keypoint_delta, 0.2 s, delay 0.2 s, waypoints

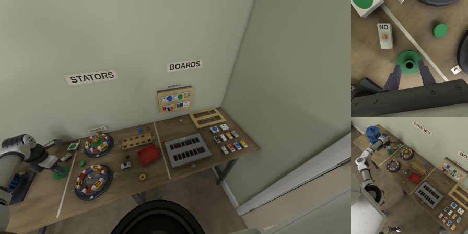R -593 619 270, 0 100 -1, 98 0 -18, 42. Base. Camera 650, 0 68 73, 100 0 0

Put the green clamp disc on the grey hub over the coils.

R500511499500501502500501501 B500500500
